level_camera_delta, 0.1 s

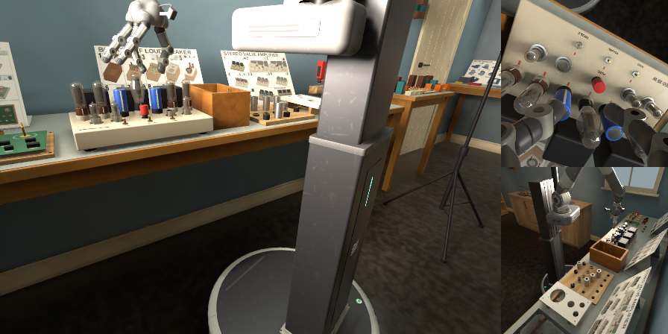R -299 51 850, -3 100 -5, -53 -6 -85, 45, tips 0 -35 176, 30 124 158, 0 33 178, -30 124 157. Base. Camera 1086, 1 41 91, 100 -4 0

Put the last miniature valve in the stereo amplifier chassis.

R545501532501505499501t500500500i500501499m500500500r500500500 B500500500
